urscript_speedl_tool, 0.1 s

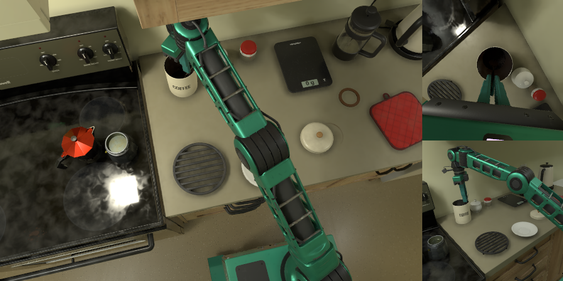R -72 871 545, 6 100 -3, 54 0 84, 10. Camera 1023, 0 95 32, 100 0 0

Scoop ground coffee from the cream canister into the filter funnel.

speedl(in_tool([0.036, -0.016, 0.018, 0.00, 0.00, 0.00]), a=5)
rq_move(255)
